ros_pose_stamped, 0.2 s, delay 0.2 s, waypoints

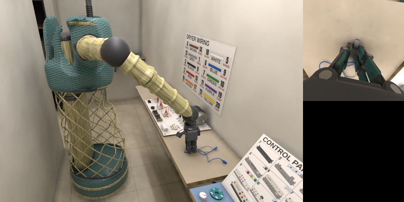R 704 -586 876, 15 1 -99, -8 100 0, 20. Base. Camera 442 -1426 1589, 3 89 -45, 100 -2 3
pose: {position: {x: 0.7044, y: -0.5859, z: 0.8758}, orientation: {x: -0.038, y: 0.996, z: 0.004, w: 0.075}}
gripper: {position: 0.0199}
base: {forward: 0.0000, left: 0.0000, turn_left: 0.000}

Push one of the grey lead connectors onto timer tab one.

pose: {position: {x: 0.7043, y: -0.5857, z: 0.8701}, orientation: {x: -0.038, y: 0.996, z: 0.004, w: 0.077}}
base: {forward: 0.0000, left: 0.0001, turn_left: 0.000}
